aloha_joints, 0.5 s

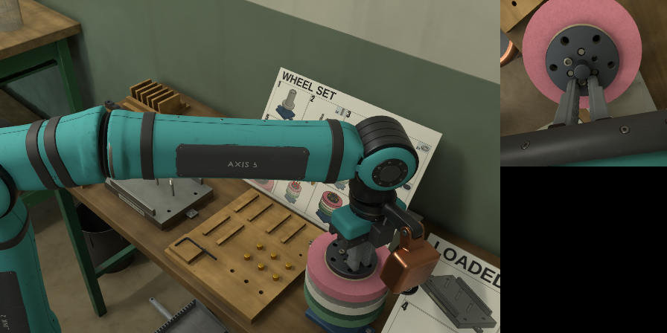R joints 61 1 93 0 85 66, 360 -534 1008, 0 0 -100, 80 -59 0, 13. Base. Camera -211 -608 1644, 70 34 -62, 44 -90 0
[1.060, 0.022, 1.631, -0.002, 1.486, 1.148, 0.12, 0.000, 0.000, 0.000]

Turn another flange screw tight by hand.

[1.059, 0.022, 1.631, -0.004, 1.483, 1.016, 0.07, 0.000, 0.000, 0.000]
